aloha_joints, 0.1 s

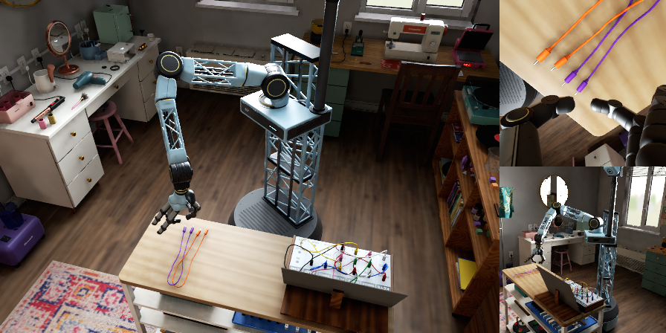R joints 26 72 51 107 94 -47 -99, 684 132 67, 7 -1 -100, 99 -11 7, 24, tips 0 -25 157, 30 123 159, 0 23 160, -30 125 157. Torso joints 618. Base. Camera 1189 1318 1410, -46 -62 -63, -80 60 0
[0.450, 1.260, 0.884, 1.860, 1.642, -0.829, -1.731, 0.16, 0.000, -0.025, 0.157, 0.030, 0.123, 0.159, 0.000, 0.023, 0.160, -0.030, 0.125, 0.157, 0.618, 0.000, 0.000, 0.000]

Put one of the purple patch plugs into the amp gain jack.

[0.449, 1.263, 0.880, 1.856, 1.635, -0.826, -1.729, 0.16, 0.000, -0.024, 0.157, 0.030, 0.125, 0.156, 0.000, 0.023, 0.160, -0.030, 0.124, 0.157, 0.618, 0.000, 0.000, 0.000]
